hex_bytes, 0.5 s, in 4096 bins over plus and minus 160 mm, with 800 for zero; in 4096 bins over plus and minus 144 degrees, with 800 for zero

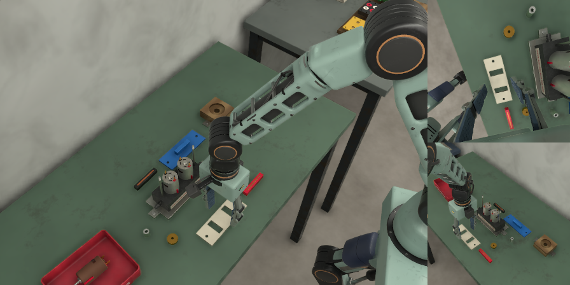R 26 929 517, 0 100 0, -78 0 63, 66. Base. Camera 1841, 0 79 62, 100 -1 0

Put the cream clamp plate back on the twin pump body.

7FF80998A800800800860800800800
